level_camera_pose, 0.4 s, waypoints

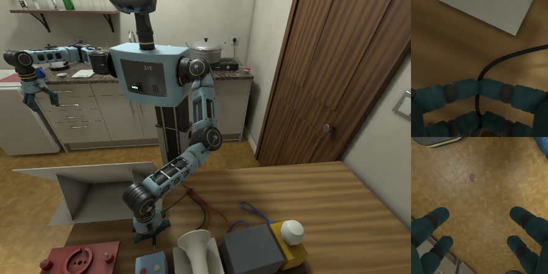R -770 437 797, -1 100 0, -49 0 -87, 64, tips 19 -40 131, 19 40 131, -19 40 131, -19 -39 131. L -176 657 310, -2 100 8, 88 -2 47, 0, tips 19 5 110, 19 -8 110, -19 -7 109, -19 9 109. Base. Camera 697, 1 61 79, 100 -2 0
R308609449499600500451500413064t500500500i500500500m500500500r500500500 L456664327498600508588498547000t500500500i500500500m500500500r500500500 B500500500

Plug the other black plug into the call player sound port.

Rm500501500 L456667323498600507589498546000t500495496i500506496m500504497r500496497
